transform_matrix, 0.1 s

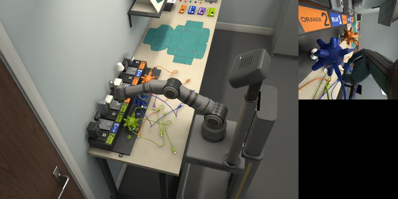R 485 -135 106, -61 -6 -79, 1 -100 7, 5, tips 14 26 91, 16 50 92, 6 37 53. Base. Camera 52 958 1491, 23 -60 -77, -96 -28 -7
matrix: 0.789 0.006 -0.614 0.485 -0.041 -0.997 -0.062 -0.135 -0.613 0.074 -0.787 0.106; gripper: 0.005; thumb: 0.014 0.026 0.091; index: 0.016 0.050 0.092; middle: 0.006 0.037 0.053
base: 0.000 0.000 0.000

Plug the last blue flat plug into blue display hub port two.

matrix: 0.802 0.022 -0.597 0.486 -0.015 -0.998 -0.057 -0.134 -0.597 0.055 -0.801 0.106; gripper: 0.000; thumb: 0.015 0.034 0.087; index: 0.017 0.041 0.088; middle: 0.006 0.038 0.053
